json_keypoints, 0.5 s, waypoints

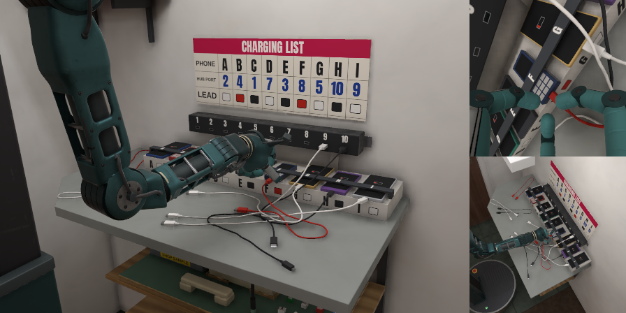R 599 -27 78, 71 2 -70, -70 -3 -71, 23, tips 0 -19 136, 17 10 136, -17 10 137. Base. Camera -311 -579 491, 76 56 -33, 58 -81 -3
{"arm": {"points": [513.7, -29.4, 162.0, 614.2, -26.3, 93.1, 584.4, -27.4, 62.7], "thumb": [0.0, -19.3, 136.2], "index": [16.9, 9.7, 136.1], "middle": [-17.3, 10.0, 136.7]}, "base": [0.0, 0.0, 0.000]}

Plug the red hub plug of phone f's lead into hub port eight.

{"arm": {"points": [466.8, -17.8, 194.2, 566.8, 10.7, 118.9, 492.6, -6.7, 68.9], "thumb": [0.0, -44.3, 152.2], "index": [39.0, 22.4, 152.6], "middle": [-39.1, 22.5, 152.3]}}
